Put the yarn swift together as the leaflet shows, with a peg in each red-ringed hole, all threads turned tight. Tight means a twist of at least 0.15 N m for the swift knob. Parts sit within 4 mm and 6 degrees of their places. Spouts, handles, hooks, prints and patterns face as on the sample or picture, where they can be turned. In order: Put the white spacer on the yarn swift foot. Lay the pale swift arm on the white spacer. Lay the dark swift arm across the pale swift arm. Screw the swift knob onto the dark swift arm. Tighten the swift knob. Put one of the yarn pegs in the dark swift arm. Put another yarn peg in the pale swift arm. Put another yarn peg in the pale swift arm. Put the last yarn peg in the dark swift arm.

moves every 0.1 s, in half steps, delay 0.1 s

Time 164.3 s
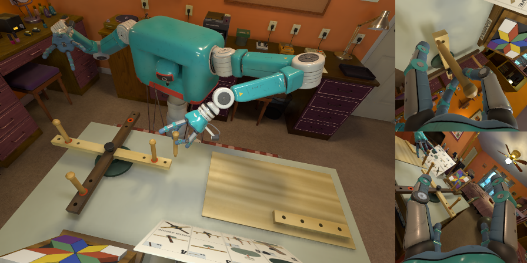C546 R366602445543507410410508457126t500427623i572500623m500572623r428500623e356646546 L485630361430563466544501410010t500512622i575500622m500489622r422500621e591577394

L414492566498532501500
L417494566500532500500
L420492566500532500500
L420492569500534500500
L421492571500534500500
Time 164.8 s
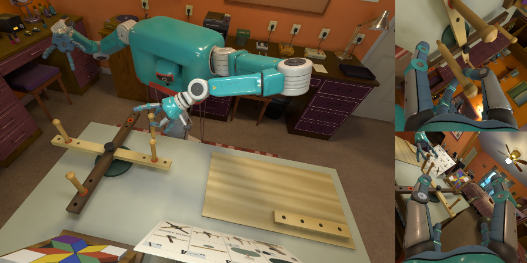C546 R366602445543507410410508457126t500427623i572500623m500572623r428500623e356646546 L460627381423563491512500401010t500512622i575500622m500489622r422500621e568575377

L422490572500534503500
L426492574500534503500e409480477
L427492579500536500500e404474483
L429498575500534500500e405480487
L443514561500528500500
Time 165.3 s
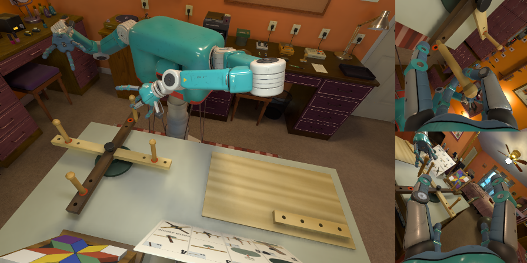C546 R366602445543507410410508457126t500427623i572500623m500572623r428500623e356646546 L441625400424563514482501402010t500512622i575500622m500489622r422500621e548572371

L460532546500522500500
L479538526
L494534509
L501520502
hold
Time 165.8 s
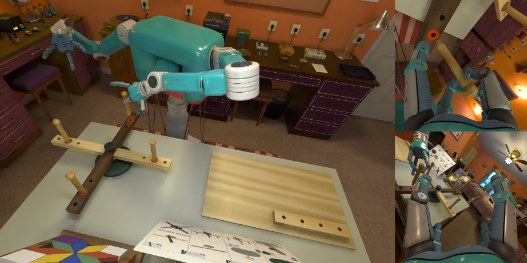C546 R366602445543507410410508457126t500427623i572500623m500572623r428500623e356646546 L432632411427563527467501406010t500512622i575500622m500489622r422500621e533576368

hold
hold
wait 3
L501508502
L503514500
L504516502
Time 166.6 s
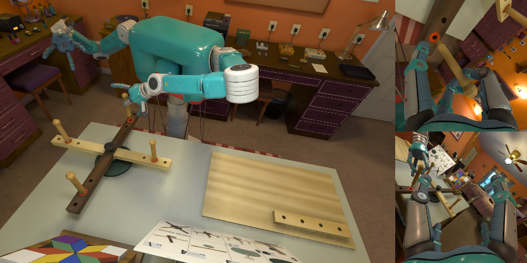C546 R366602445543507410410508457126t500427623i572500623m500572623r428500623e356646546 L432633411427563526467501406010t500512622i575500622m500489622r422500621e533577368

L502516503
L501514504
L498510504
L496508505
L496510505498500501500
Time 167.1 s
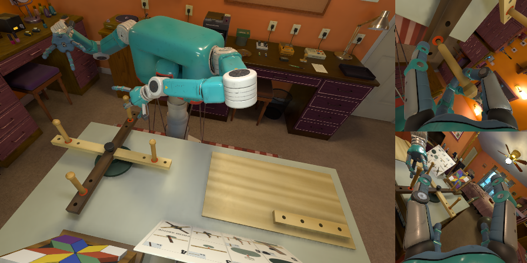C546 R366602445543507410410508457126t500427623i572500623m500572623r428500623e356646546 L432636411427563526467501406010t500512622i575500622m500489622r422500621e533581367

L499512506496500501500
L502514506496500501500
L503516508494502502500
L504518509491500502500
L503516508
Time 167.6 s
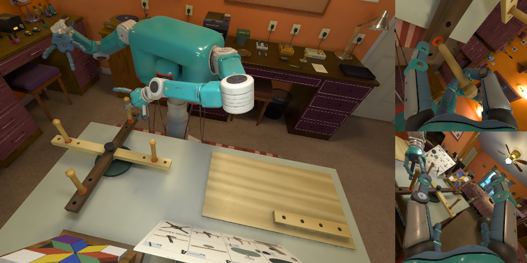C546 R366602445543507410410508457126t500427623i572500623m500572623r428500623e356646546 L432639412426563523466495406010t500512622i575500622m500489622r422500621e532586366

L501516504
Lt500478484m500530477
L500506500
hold
hold
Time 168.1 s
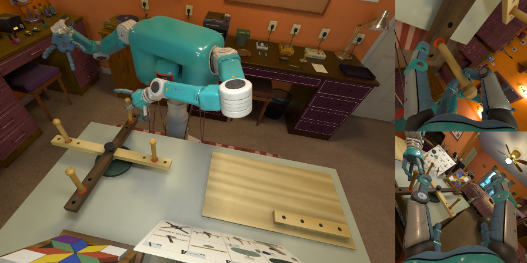C546 R366602445543507410410508457126t500427623i572500623m500572623r428500623e356646546 L432641413426563523467494406010t500512621i575500622m500488622r422500621e532588366

hold
L500510500
L502514499
L502518499
L500518497
L499514498
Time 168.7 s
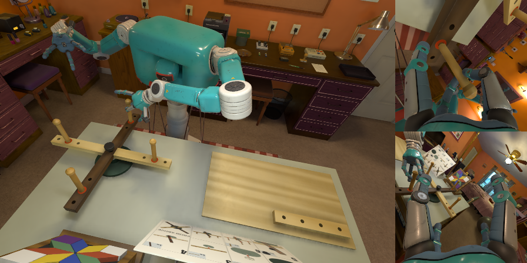C546 R366602445543507410410508457126t500427623i572500623m500572623r428500623e356646546 L432643413426563523467494406010t500512621i575500622m500488622r422500621e532589365

L500512500
hold
L500510500
hold
hold
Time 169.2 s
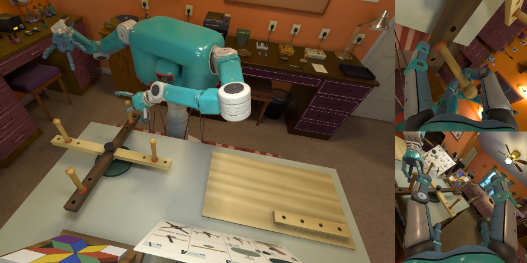C546 R366602445543507410410508457126t500427623i572500623m500572623r428500623e356646546 L432644413426563523467494406010t500512621i575500622m500488622r422500621e531591365

hold
L502502496503500498500t500483490m500525484
L501494494506500498500t500494497m500509496
L500488493509500498500t500501500m500499500
L500486493t500502500m500498500
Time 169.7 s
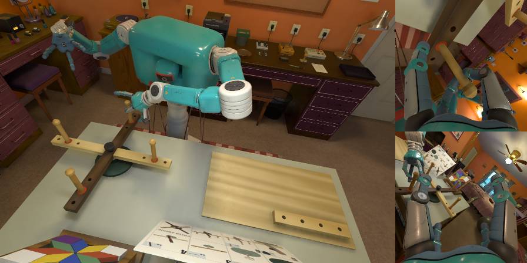C546 R366602445543507410410508457126t500427623i572500623m500572623r428500623e356646546 L432643412426563525467498406012t500513622i575500622m500488623r422500621e532589365

L500492497503500500500t500503499m500498499
L501498502t500503499m500497499
L512492499t500509500i510500495m500491500r491500495
L522480493t500507502i512500494r487500491
L533466490i512500493m500493501r487500491
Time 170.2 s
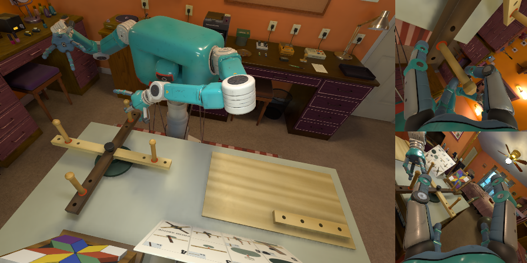C546 R366602445543507410410508457126t500427623i572500623m500572623r428500623e356646546 L434639410426562526467500406028t500522622i582500619m500480622r415500618e535583367

L537454489t500505501i510500493m500494501r490500492
L536440488t500509500i507500494m500490500r493500494
L533430490t500508500i508500494
L528424491m500494500r497500498
L525426493i504500497
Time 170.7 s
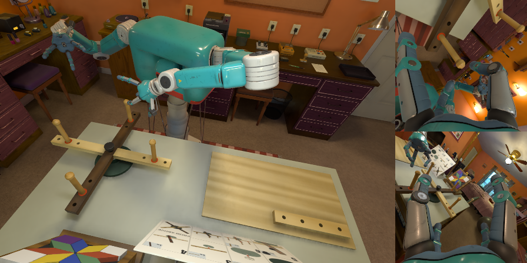C546 R366602445543507410410508457126t500427623i572500623m500572623r428500623e356646546 L443623407426562526466500406047t500531623i594500611m500470623r405500609e545568372

L519444498
L512466499
L506486501
hold
hold
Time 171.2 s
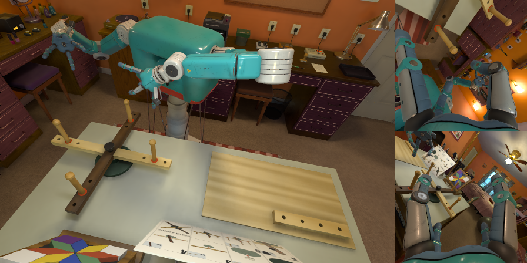C546 R366602445543507410410508457126t500427623i572500623m500572623r428500623e356646546 L446612406427562527466500406049t500531623i596500609m500469623r404500609e554565375

hold
hold
hold
hold
hold
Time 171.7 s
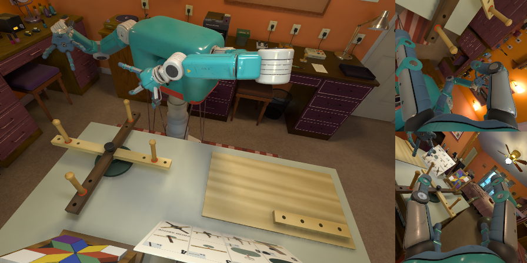C546 R366602445543507410410508457126t500427623i572500623m500572623r428500623e356646546 L446612406427562527466500406049t500531623i596500609m500469623r404500609e554565375

hold
hold
hold
hold
hold
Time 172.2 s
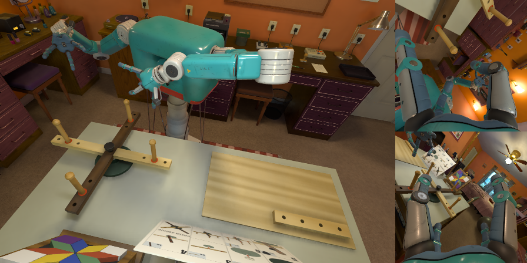C546 R366602445543507410410508457126t500427623i572500623m500572623r428500623e356646546 L446612406427563527466500406049t500531623i596500609m500469623r404500609e554565375

done
